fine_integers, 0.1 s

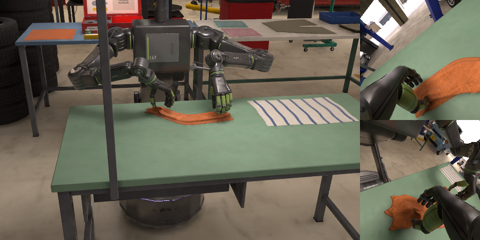R 358 -30 842, 1 0 -100, -42 91 0, 45, tips 15 17 124, 21 77 125, 4 76 125, -13 76 122, -27 79 109. L 436 210 847, 0 0 -100, -99 -14 0, 45, tips 15 -17 124, 21 -77 125, 4 -77 125, -12 -77 122, -27 -78 109. Base. Camera 1961 -155 1529, -90 12 -43, 13 99 1
35764,-2978,84160,-6708,30620,-2,4497,1482,1667,12413,2089,7684,12540,408,7644,12486,-1266,7644,12204,-2733,7852,10942,43589,21020,84658,-23655,20612,-22,4488,1514,-1677,12437,2122,-7669,12519,425,-7660,12524,-1236,-7681,12157,-2726,-7840,10922,0,0,0

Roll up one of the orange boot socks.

35881,-3066,86196,-6705,30628,4,4448,1478,1648,12429,2090,7607,12526,415,7707,12477,-1263,7675,12207,-2714,7908,10960,43285,19867,86867,-21956,22422,-24,4466,1510,-1658,12443,2126,-7645,12517,434,-7653,12525,-1232,-7694,12153,-2738,-7802,10940,-5,17,0
